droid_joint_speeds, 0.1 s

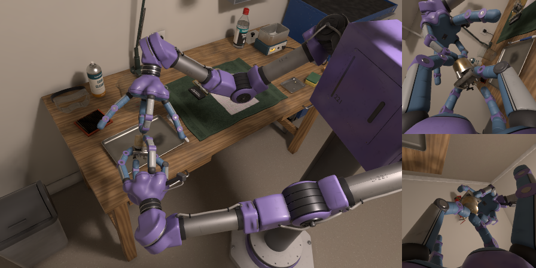R joints 38 14 87 100 -123 -27, 711 -177 295, 29 68 -67, -7 71 70, 2, tips 0 -10 164, 128 0 171, 0 12 164, -128 0 171. L joints 52 -9 30 -126 101 123, 727 -128 254, -4 -100 0, -95 4 -32, 38, tips 0 27 176, 60 0 179, -2 -30 178, -59 0 178. Camera 782 438 993, -27 -61 -75, -95 30 10

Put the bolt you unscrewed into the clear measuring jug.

[0.03, -0.02, -0.02, -0.01, -0.10, -1.79, 1.00, 0.000, 0.000, 0.000, -0.013, 0.000, 0.005, 0.000, -0.010, -0.010, 0.000, 0.000, 0.000, 0.00, 0.00, 0.00, 0.00, 0.00, 0.00, 0.88, 0.000, 0.000, 0.000, 0.000, 0.000, 0.000, 0.000, 0.000, 0.000, 0.000, 0.000, 0.000]
